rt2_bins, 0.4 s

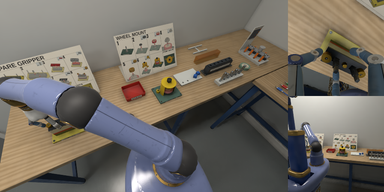R 368 498 100, -1 0 -100, 19 -98 0, 73, tips 0 -44 146, 39 23 147, -39 22 146. Base. Head -14 54. Camera 12 133 666, 57 -14 -81, -24 -97 0

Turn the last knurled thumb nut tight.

0 121 113 128 128 128 128 124 128 126 129 128 128 128 128 128 128 128 128 128 128 128
